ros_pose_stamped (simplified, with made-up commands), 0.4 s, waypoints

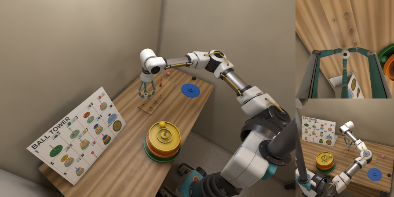R 665 -19 116, 1 0 -100, -81 59 -1, 25, tips 0 -17 199, 17 10 199, -17 10 199. Base. Camera 191 452 862, 45 -47 -76, -68 -73 5
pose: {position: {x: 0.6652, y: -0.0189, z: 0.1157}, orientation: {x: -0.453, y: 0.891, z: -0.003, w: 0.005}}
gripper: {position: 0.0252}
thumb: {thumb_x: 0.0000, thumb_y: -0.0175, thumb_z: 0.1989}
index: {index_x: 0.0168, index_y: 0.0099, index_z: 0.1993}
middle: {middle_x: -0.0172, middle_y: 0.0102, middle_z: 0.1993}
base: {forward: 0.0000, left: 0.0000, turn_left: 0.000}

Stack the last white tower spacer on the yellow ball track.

pose: {position: {x: 0.5213, y: 0.0431, z: 0.1841}, orientation: {x: -0.453, y: 0.891, z: 0.003, w: -0.002}}
gripper: {position: 0.0116}
thumb: {thumb_x: 0.0000, thumb_y: 0.0005, thumb_z: 0.1929}
index: {index_x: -0.0068, index_y: -0.0040, index_z: 0.1896}
middle: {middle_x: 0.0069, middle_y: -0.0047, middle_z: 0.1895}
base: {forward: -0.0001, left: -0.0002, turn_left: 0.000}
